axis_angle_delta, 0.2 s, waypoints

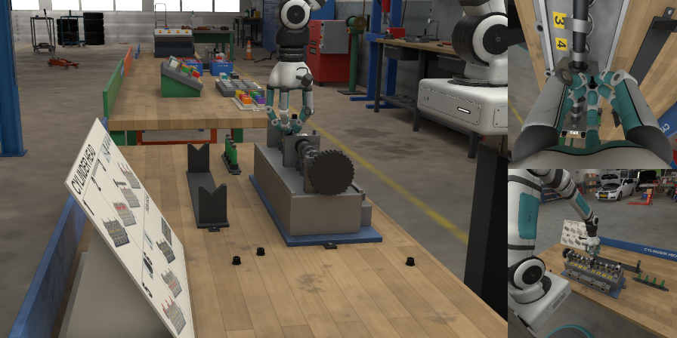R 512 -24 197, 0 0 -100, 69 -72 0, 20, tips 0 -18 147, 18 -6 147, 10 14 147, -10 14 147, -18 -6 146. Base. Camera 825 1316 466, -16 -95 -26, -99 17 1

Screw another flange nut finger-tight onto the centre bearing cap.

position: 0.0 0.0 -0.1; rotation: 0.00 0.00 1.00 26.5; gripper: 2.0; thumb: 0.0 -0.1 -0.1; index: 0.0 0.0 0.0; middle: 0.0 0.0 0.0; ring: 0.0 0.0 0.0; little: 0.0 0.0 0.0
base: 0.0 0.0 0.0
